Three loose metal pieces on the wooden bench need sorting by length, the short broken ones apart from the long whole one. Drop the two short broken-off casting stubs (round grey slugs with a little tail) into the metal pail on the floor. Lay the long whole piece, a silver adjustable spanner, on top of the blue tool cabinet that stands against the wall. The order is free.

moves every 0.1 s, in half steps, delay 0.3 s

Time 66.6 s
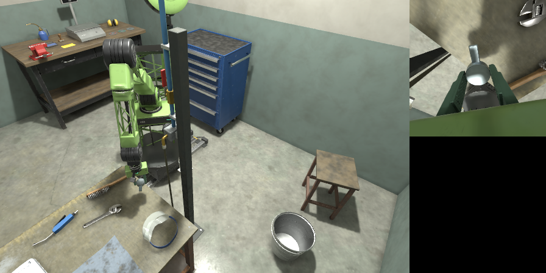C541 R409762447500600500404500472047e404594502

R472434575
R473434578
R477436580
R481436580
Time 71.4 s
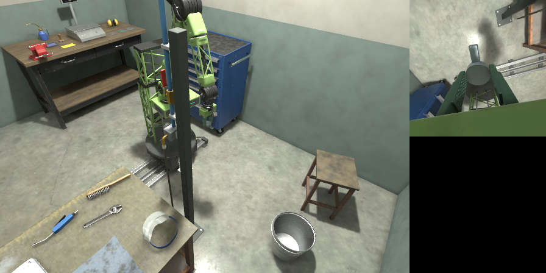C541 R509743542500600501431500428047e479575580

R566568452496500498500
R567570450
R568566448495500496500
R568564447494500495500
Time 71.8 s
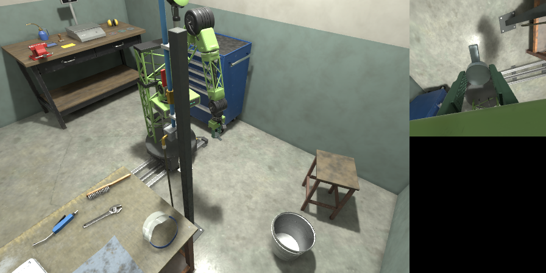C541 R521757533500600500431500428047e491585569

R569562445492500494500
R570562443493500492500
R570558443493500492500
R573556442491500491500
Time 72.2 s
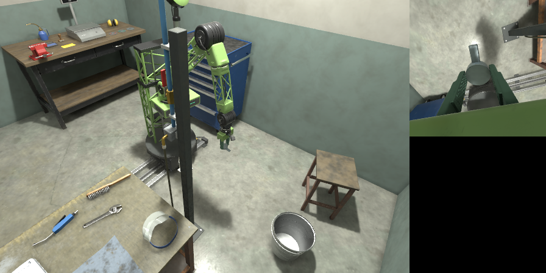C541 R538773520503600496431499428047e508603555

R576556441491500491500
R576554439489500490500
R576552439489498490500
R576550439489498490500
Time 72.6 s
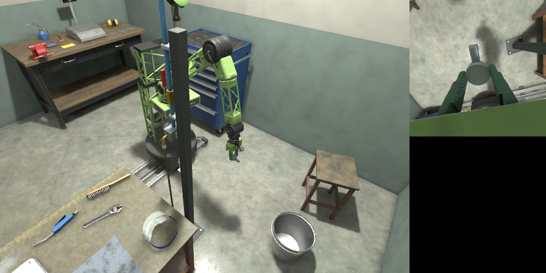C541 R552785509508599491430499428047e516614549

R577548438489500490500
R579546438488500488500
R579546438488500488500
R580546437488500488500
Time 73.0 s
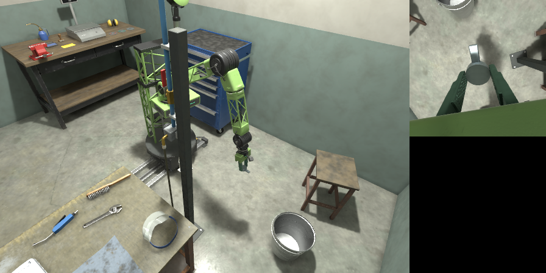C541 R571798494515598484431499428047e527632541

R580546437490500488500
R579544438490500488500
R581544439487500489500
R581546439487500489500
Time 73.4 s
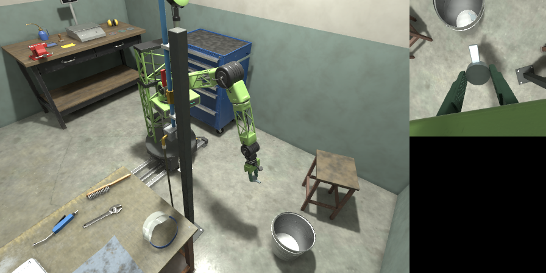C541 R588809480523594477431499428047e535648536

R579548438488500488500
R579546438488500488500
R578548440490500488500
R577550442492500489500
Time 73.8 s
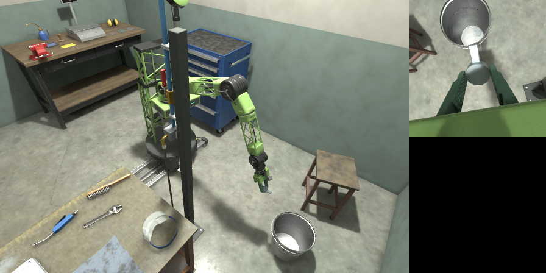C541 R606820467530590470431499428047e542666532

R576554444491500491500
R576556446491500491500
R573560447491500491500
R569562449493500492500
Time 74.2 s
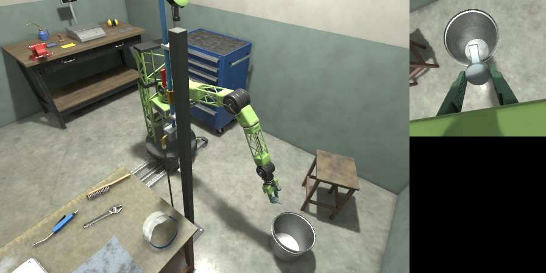C541 R622832455536586464430499428047e548688529

R566568452493500492500
R560574456
R550576462495500496500
R542572469
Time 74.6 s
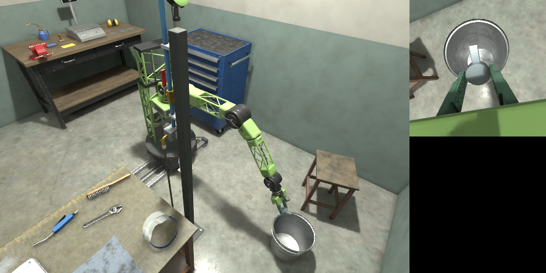C541 R638846444541582460430500428047e552715528

R528564478
R519558485
R512546488
R507538495
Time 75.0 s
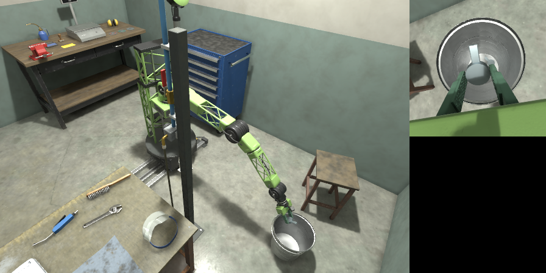C541 R647863438542581459430500428047e552745529

R504518497
R501504498
hold
hold
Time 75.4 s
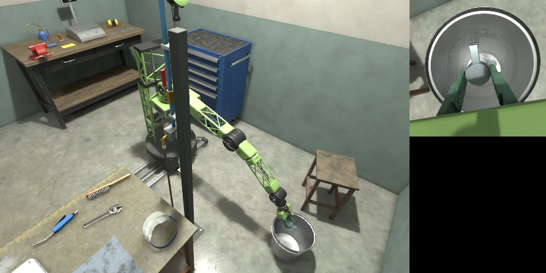C541 R649871436542581459430500428047e551759531

hold
hold
hold
R498500499
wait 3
R501500498501500498525
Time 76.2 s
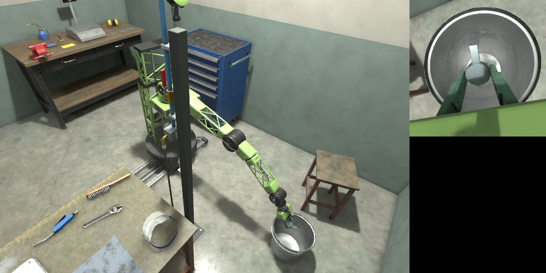C541 R648871436542581459430500428047e550760531

hold
hold
hold
hold
hold
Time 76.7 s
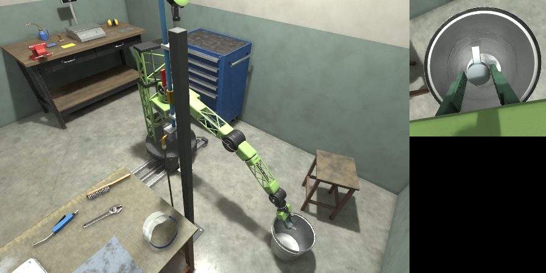C541 R648871436543581459430500428054e550761530

R499486502
R496464505500498500500
R489440508
R480432514
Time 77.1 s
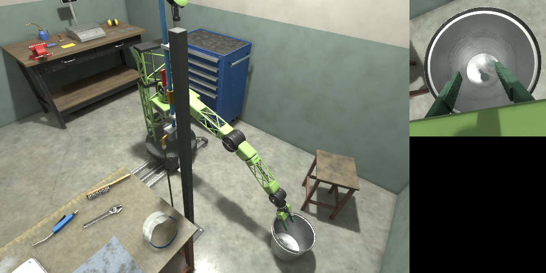C541 R648871436543581459430500428072e550759530

R474428521502500501500
R463428531503500504500
R452430539505500504500
R443430548505500507500
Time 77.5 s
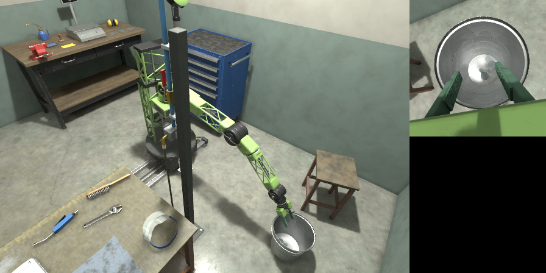C541 R645858438543580459431500428072e552733528

R433436554507500508500
R428438561509500509500
R423444562510500512500
R422450564512500512500
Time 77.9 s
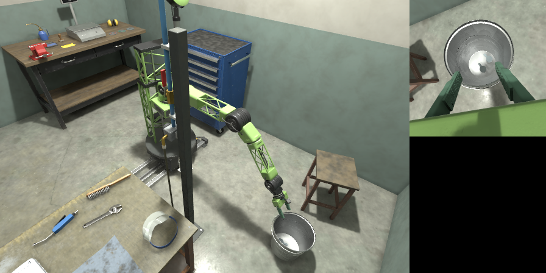C541 R636845446541582461431500428072e551711528

R419454565514500513500
R417456569514500513500
R419456570512500512500
R419458570514500513500
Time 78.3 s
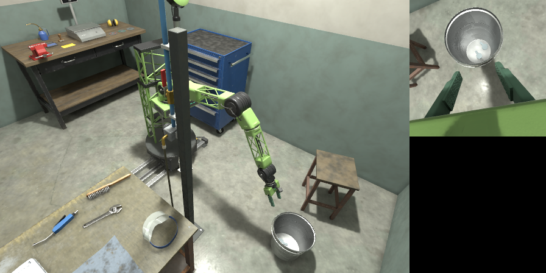C541 R620832460535587466431500428072e548685530

R419460570514500513500
R418460571514500513500
R418458571514500513500
R417458569514500513500
